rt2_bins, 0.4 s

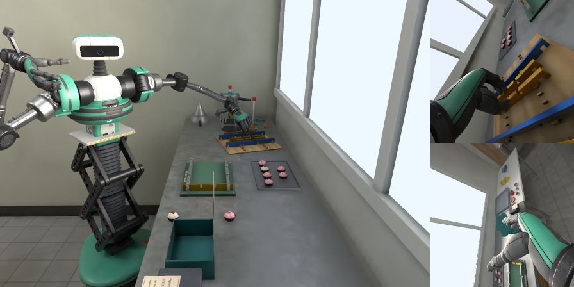R 426 -341 526, 68 73 -4, 66 -63 -40, 96, tips 15 -12 123, 21 106 124, 4 106 125, -13 107 122, -28 104 102. L 412 675 62, 41 19 -89, -82 50 -27, 17, tips 15 -31 125, 24 -63 125, 7 -63 126, -10 -40 66, -21 -39 60. Base. Camera 1518 -777 660, -64 69 -35, 73 68 0

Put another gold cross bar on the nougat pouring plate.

0 128 128 128 128 128 128 0 128 128 128 128 128 128 128 128 128 128 128 128 128 128 128 132 127 123 127 127 126 209 128 128 128 128 128 128 128 128 128 128 128 128 128 128 128 128 128 128
